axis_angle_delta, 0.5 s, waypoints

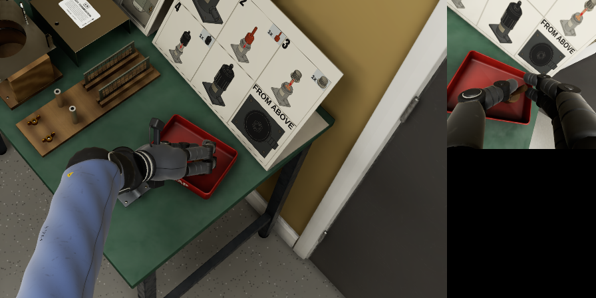R 961 163 90, 73 25 -63, 61 -64 45, 11, tips 0 -18 176, 15 13 177, -15 18 179. Base. Camera 701 -387 1376, 22 38 -90, 94 -34 8

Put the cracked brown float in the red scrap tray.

position: -2.9 -0.8 7.1; gripper: 4.0; thumb: 0.0 -1.4 0.0; index: 0.0 1.8 0.1; middle: 0.0 1.3 -0.1
base: 0.0 0.0 0.0
